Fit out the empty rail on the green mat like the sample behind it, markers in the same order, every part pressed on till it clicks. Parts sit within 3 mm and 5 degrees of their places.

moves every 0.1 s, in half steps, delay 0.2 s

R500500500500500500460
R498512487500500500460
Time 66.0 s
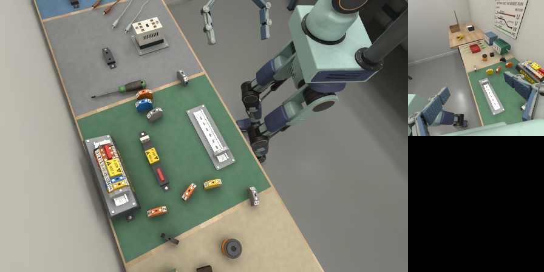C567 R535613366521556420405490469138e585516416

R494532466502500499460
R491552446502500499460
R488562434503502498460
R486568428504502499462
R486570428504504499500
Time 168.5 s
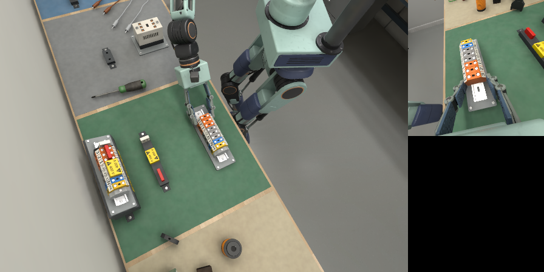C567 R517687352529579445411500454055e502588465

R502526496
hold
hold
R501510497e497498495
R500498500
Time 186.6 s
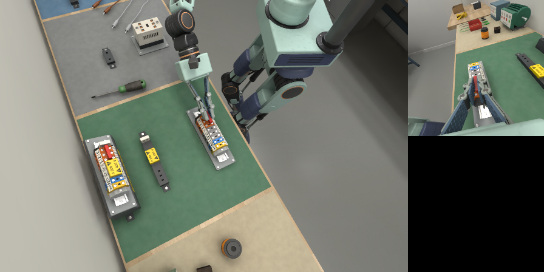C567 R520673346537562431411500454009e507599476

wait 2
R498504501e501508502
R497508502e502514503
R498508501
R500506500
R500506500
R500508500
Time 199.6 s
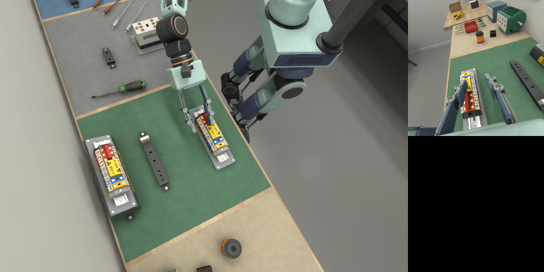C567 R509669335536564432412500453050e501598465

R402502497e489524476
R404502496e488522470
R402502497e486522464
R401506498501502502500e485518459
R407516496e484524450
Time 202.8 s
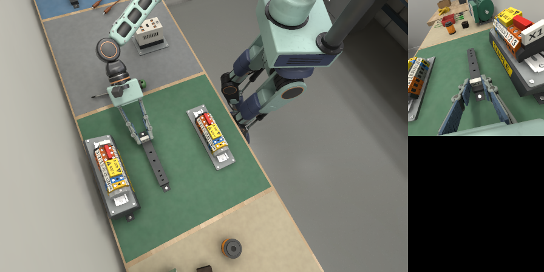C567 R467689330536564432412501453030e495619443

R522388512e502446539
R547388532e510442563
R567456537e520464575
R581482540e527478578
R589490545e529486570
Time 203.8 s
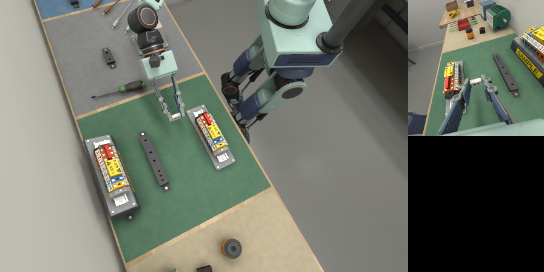C567 R498671346535565432411500454029e506602474

R570510533500498500500e527494535
R543516518e513498516
R519520504
hold
hold
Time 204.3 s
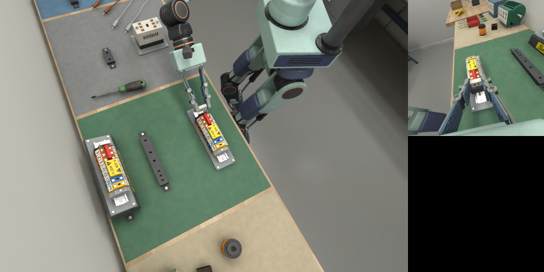C567 R516674354535564432411500454029e512600482

hold
hold
R500502500
hold
hold
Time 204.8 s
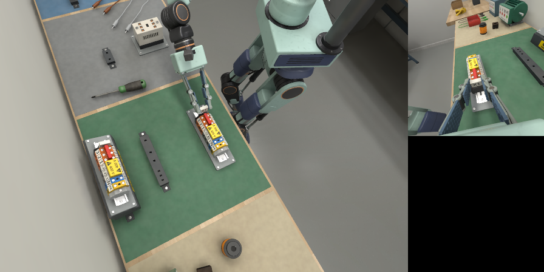C567 R516675354536564432412500453029e512601482

hold
R501506497499500498500
R502512496496500498500
R502512496
R502508499
R500506500
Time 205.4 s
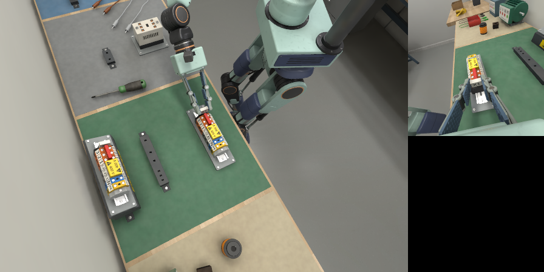C567 R516676354536563431412500453029e512604482

R500508500
R500510500
R500512500
R500508500
hold
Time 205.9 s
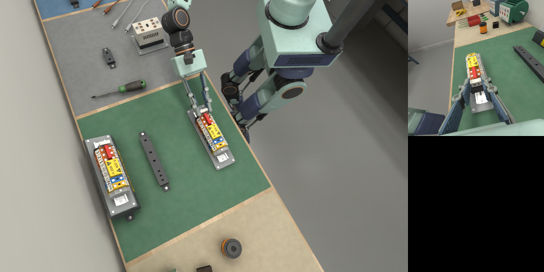C567 R516679354536563431412500453029e511605482

hold
R500506500
R499510498
R501514497
R501520497
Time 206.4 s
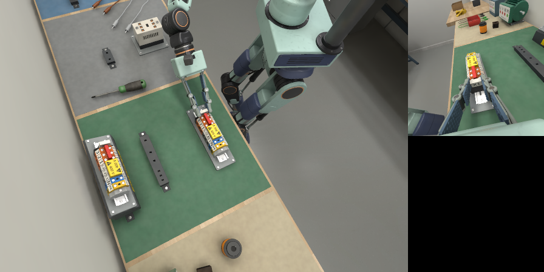C567 R516679353536562431412500453029e512605482

R502522496
R502526496
R502526496503500501500
hold
hold
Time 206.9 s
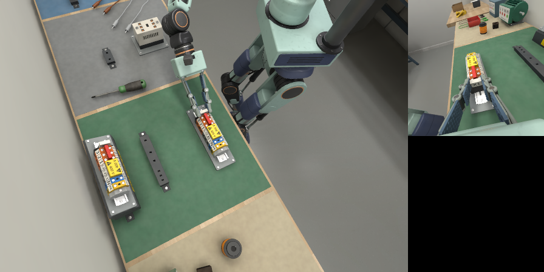C567 R516679354536561430411500454029e512606482

R501512497e496500493
R500498500
R500496500
R500494500
hold
hold
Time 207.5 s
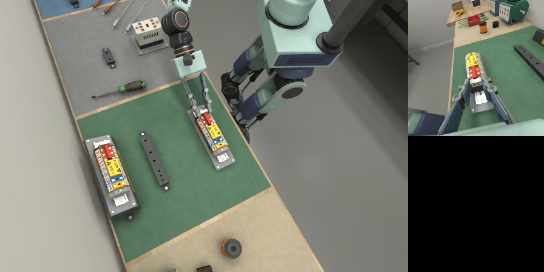C567 R516679353537562431411500453029e512606482

R500494500500500500521
hold
hold
hold
hold
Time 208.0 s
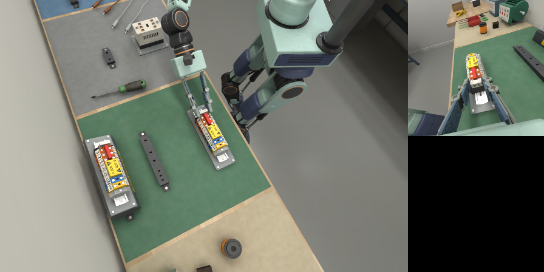C567 R516678353537562431411500453044e512605482

hold
R500502500
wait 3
R497476507
R493452514
R491434530
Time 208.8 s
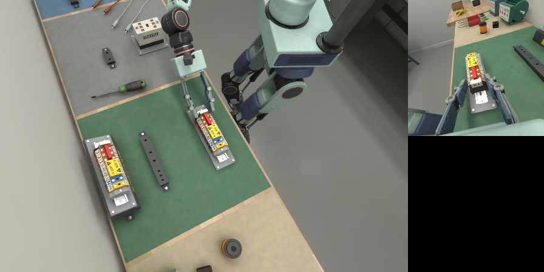C567 R516678353537562431411501453050e512604482

R491426542500500500540e537470538
R491428551500500500540e547478546
R492432558500500500540
R491444551499498498540
R493460540499498498540
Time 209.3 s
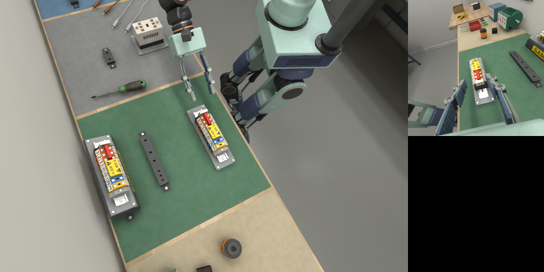C567 R513660364536563431411500454066e522594493

R495478525499500498540
R501492509500500500538
hold
hold
hold
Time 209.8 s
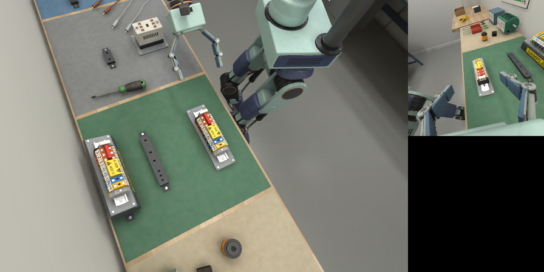C567 R512652371536563431411500454135e527592496

hold
hold
hold
hold
hold
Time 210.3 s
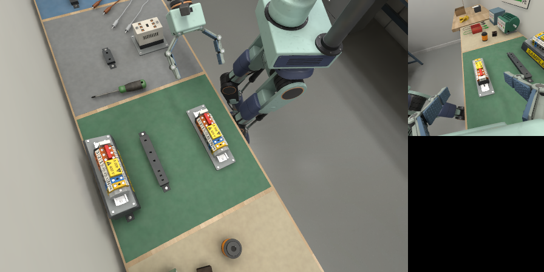C567 R512652371536563431411500454138e527592496

hold
hold
hold
hold
hold
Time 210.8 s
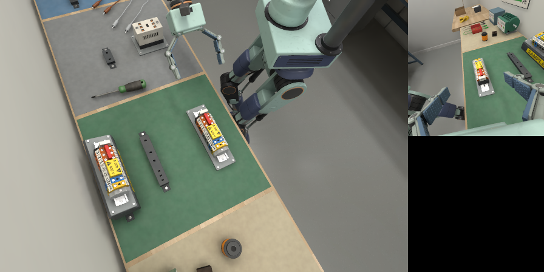C567 R512652371536563431411500454138e527592496

done
